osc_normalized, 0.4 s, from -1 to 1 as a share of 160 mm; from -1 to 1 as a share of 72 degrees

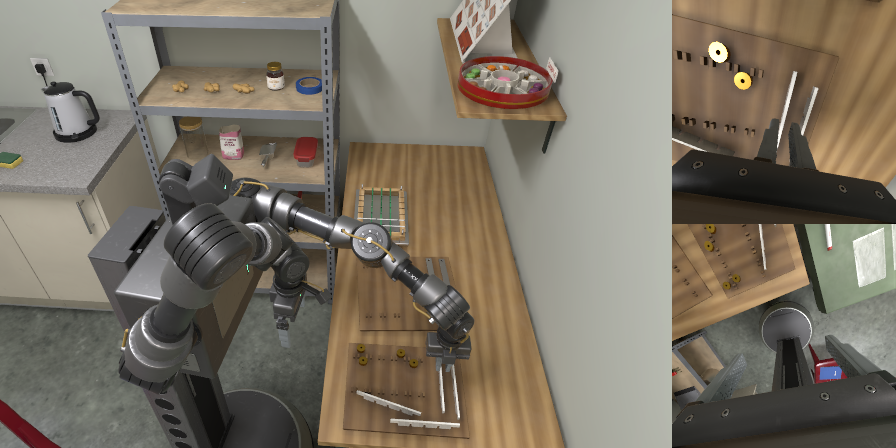R 289 -41 331, 0 0 -100, 0 -100 0, 110. L 663 85 77, 0 0 -100, 99 12 0, 15. Base. Camera 550 -721 1268, -17 73 -66, 98 22 -1

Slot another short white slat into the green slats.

[0.000, 0.000, 0.000, 0.000, 0.000, 0.000, -1.00, 0.002, 0.002, -0.202, 0.000, 0.000, 0.000, 0.72, 0.000, 0.000, 0.000]
